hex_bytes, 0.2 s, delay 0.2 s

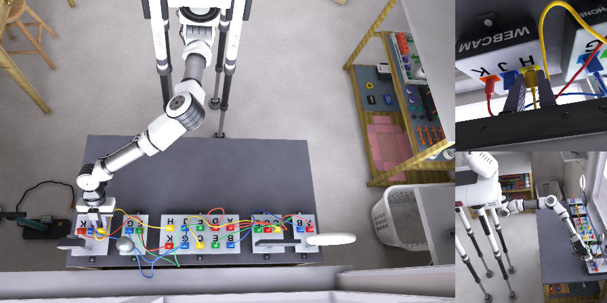R -326 1129 176, 1 84 -54, 100 -1 1, 19. Base. Camera 1980, 9 92 39, 99 -10 0

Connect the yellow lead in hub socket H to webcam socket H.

810800819800800800FFF800800800
